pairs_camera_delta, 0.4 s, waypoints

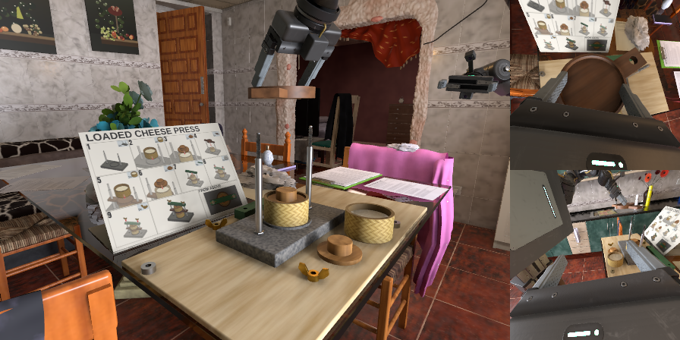R 602 -241 851, -65 28 -71, -76 -24 61, 110. L 51 -166 561, -32 60 73, 87 -12 48, 96. Base. Camera 337, -1 -97 -23

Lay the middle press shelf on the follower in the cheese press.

R: position x=+0 y=+0 z=+0 | L: position x=+53 y=+1 z=+67 rotation rx=+0.4 ry=+17.0 rz=+3.9 grip=+8 | base forward=+0 left=+0 turn_left=-0.1
